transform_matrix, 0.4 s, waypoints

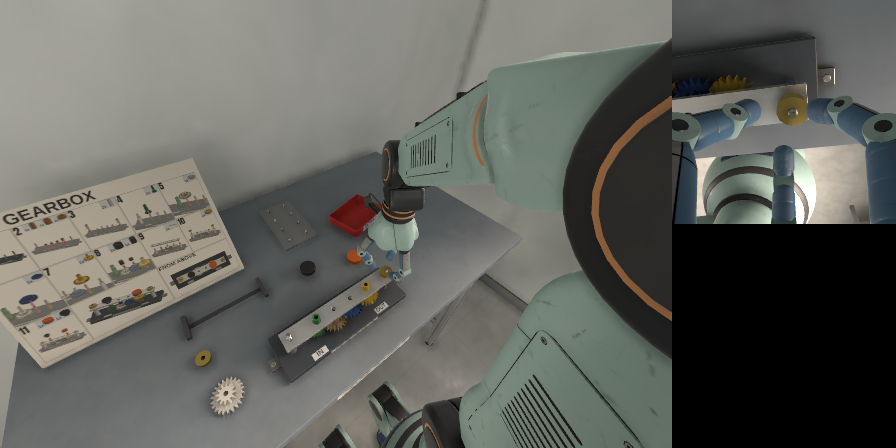R 259 -136 109, 1 1 -100, -63 -78 -1, 40, tips 0 -28 147, 25 14 147, -24 14 147. Base. Camera 46 161 569, 58 -43 -69, -60 -80 0
matrix: 0.779 -0.627 0.006 0.259 -0.627 -0.779 0.013 -0.136 -0.004 -0.014 -1.000 0.109; gripper: 0.040; thumb: 0.000 -0.028 0.147; index: 0.025 0.014 0.147; middle: -0.024 0.014 0.147
base: 0.000 0.000 0.000

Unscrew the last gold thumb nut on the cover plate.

matrix: 0.697 -0.717 0.001 0.258 -0.717 -0.697 0.006 -0.144 -0.003 -0.005 -1.000 0.106; gripper: 0.041; thumb: 0.000 -0.029 0.147
